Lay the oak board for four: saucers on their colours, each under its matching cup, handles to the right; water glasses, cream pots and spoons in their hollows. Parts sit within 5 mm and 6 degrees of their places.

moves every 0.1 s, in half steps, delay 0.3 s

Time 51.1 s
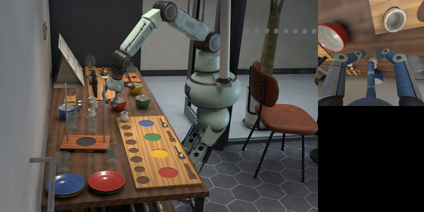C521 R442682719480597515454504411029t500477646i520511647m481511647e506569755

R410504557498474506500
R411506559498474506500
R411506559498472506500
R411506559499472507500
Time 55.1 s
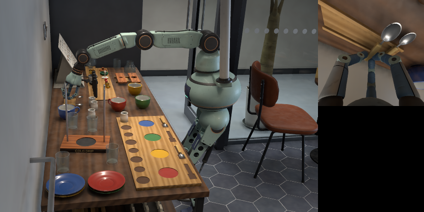C521 R381690757465593495515500401009t500483647i508506645m492506644e484600780

R592488447503528497500
R593500445503530497500
R595504444500530497500
R595506444500528497500
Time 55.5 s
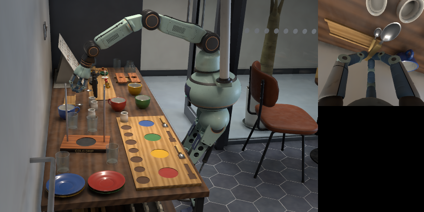C521 R398679747465593502496501400010t500483647i509506644m491506644e493577772

R593506445503528497500
R593506445503530497500
R592504444501530498500
R592504444501530498500
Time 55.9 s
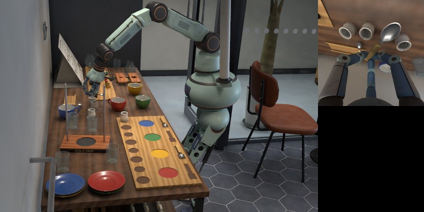C521 R419679735467594510474501403010t500483647i509506644m491506644e502569763

R593504445501530498500
R592504444501528498500
R592504444501528498500
R592506444501530498500
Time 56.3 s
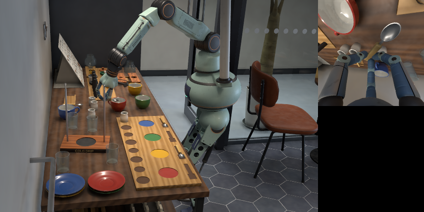C521 R440680723471594519453503412010t500483647i509506644m491506644e510566753

R595506444503530497500
R595504444503530497500
R592504444501528498500
R590506446501528498500
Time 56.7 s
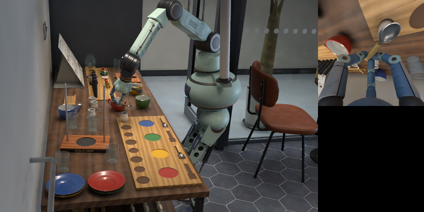C521 R461681710476594526435504424010t500483647i509506644m491506644e518566744

R592506447501530498500
R590504446501528498500
R592504444501528498500
R593506445503530500500
